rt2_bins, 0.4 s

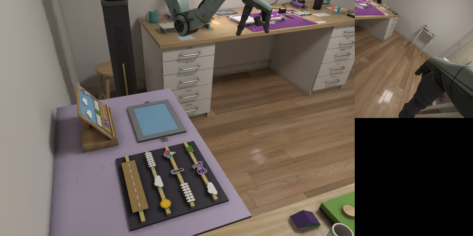R 445 -396 216, 0 0 -100, 100 0 0, 81, tips 20 -13 147, 20 121 150, 8 53 89, -13 48 80. Base. Camera -139 -1422 577, 19 79 -59, 97 -23 -1

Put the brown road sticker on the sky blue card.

0 129 128 128 128 128 128 76 128 128 128 128 128 128 128 128 128 128 128 128 136 128 124
